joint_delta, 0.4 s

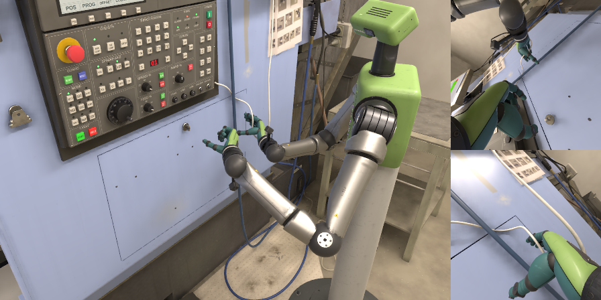R joints 25 4 -58 94 -78 -101 152, 554 -69 358, 99 -12 -1, -11 -96 27, 96, tips 15 -12 123, 21 105 124, 4 106 125, -12 107 122, -28 103 103. L joints 12 43 -5 112 -70 43 36, 563 205 432, 94 -35 0, 35 94 0, 39, tips 15 -9 124, 15 -84 125, 7 -43 74, -10 -41 66, -22 -40 59. Camera 99 1254 1069, 32 -80 -51, -93 -36 -1

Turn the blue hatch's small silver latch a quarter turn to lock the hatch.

R484511496530488489487500t500500500i500500500m500500500r500500500l500501500 L500500500500500500500501t500500500i500499500m500500500r500500500l500500500
